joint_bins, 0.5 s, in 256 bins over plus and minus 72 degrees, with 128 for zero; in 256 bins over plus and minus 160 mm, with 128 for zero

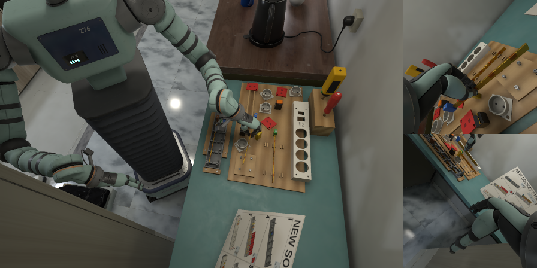R joints 34 29 -38 101 75 -82 12, 438 -50 109, 0 0 -100, 47 88 0, 81, tips 13 -10 103, 18 89 104, 3 90 105. L joints 8 32 -3 107 32 -113 100, 431 429 93, 4 7 -100, -56 -83 -8, 0, tips 12 -33 104, 18 -43 106, 3 -46 105. Torso joints 370. Base. Camera 769 163 819, -50 12 -86, 38 92 -9

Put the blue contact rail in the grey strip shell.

128 128 128 128 128 128 128 255 128 128 128 128 128 128 128 128 128 111 111 117 156 118 105 141 0 128 128 128 128 128 128 128 128 128 128 128 128 128
